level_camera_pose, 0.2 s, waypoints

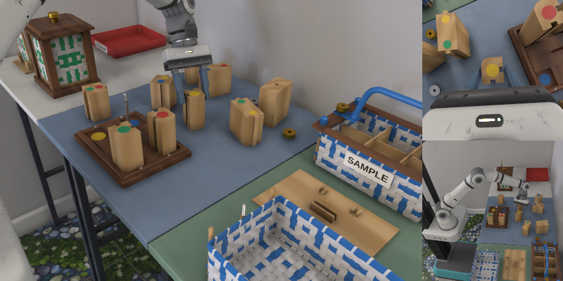R -32 439 821, 19 87 -46, -92 0 -39, 53. Base. Camera 517, 1 57 82, 100 -2 0
R492610455519587454408500461053 B500500500

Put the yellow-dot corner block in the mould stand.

R492611455519587454408500461035
